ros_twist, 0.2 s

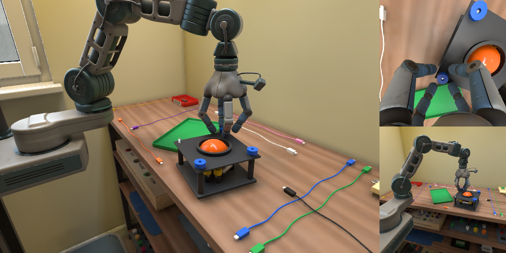R 492 -347 96, 0 1 -100, -84 54 0, 41, tips 0 -30 157, 30 0 157, 0 30 157, -30 0 157. Base. Camera 95 -787 345, 50 78 -38, 83 -55 -3

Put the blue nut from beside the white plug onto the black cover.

twist: {linear: {x: -0.001, y: -0.001, z: 0.044}, angular: {x: 0.00, y: 0.00, z: 0.00}}
gripper: {position: 0.042}
thumb: {thumb_x: 0.000, thumb_y: 0.000, thumb_z: 0.000}
index: {index_x: 0.000, index_y: 0.000, index_z: 0.000}
middle: {middle_x: 0.000, middle_y: 0.000, middle_z: 0.000}
ring: {ring_x: 0.000, ring_y: 0.000, ring_z: 0.000}
cmd_vel: {linear: {x: 0.000, y: 0.000}, angular: {z: 0.00}}
